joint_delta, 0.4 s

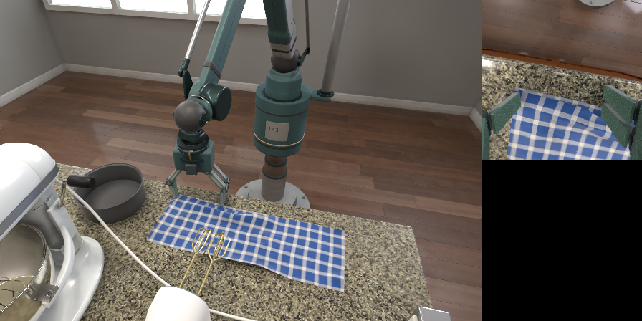R joints 12 33 134 0 90 -20, 833 -171 16, 0 -1 -100, -15 99 -1, 145. Torso joints 169. Camera 1460 120 723, -75 -18 -63, -24 97 0

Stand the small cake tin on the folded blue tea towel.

R511458435499501417469
